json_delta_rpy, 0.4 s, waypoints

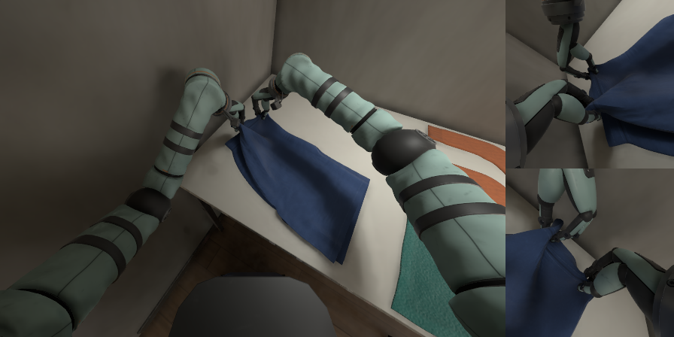R 691 -27 833, 0 0 -100, 65 76 0, 4, tips 13 27 105, 18 43 106, 3 43 107. L 626 49 839, 0 0 -100, -88 48 0, 3, tips 13 -31 106, 19 -47 106, 4 -46 106. Base. Head 0 42. Camera 214 0 1233, 54 0 -84, 0 -100 0

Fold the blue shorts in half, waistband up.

{"right": {"position": {"x": 3.1, "y": 4.8, "z": -17.8}, "rotation": {"roll": -0.1, "pitch": 0.1, "yaw": 0.0}, "grip": 0.00, "thumb": {"thumb_x": 3.7, "thumb_y": 35.4, "thumb_z": -17.2}, "index": {"index_x": -3.0, "index_y": -20.1, "index_z": -11.2}, "middle": {"middle_x": 1.5, "middle_y": -14.1, "middle_z": -7.7}}, "left": {"position": {"x": 4.5, "y": 3.4, "z": -23.0}, "rotation": {"roll": -0.9, "pitch": -1.4, "yaw": 0.0}, "grip": 0.00, "thumb": {"thumb_x": 3.5, "thumb_y": -35.0, "thumb_z": -18.8}, "index": {"index_x": -3.1, "index_y": 21.5, "index_z": -11.0}, "middle": {"middle_x": 0.0, "middle_y": 11.2, "middle_z": -5.7}}}
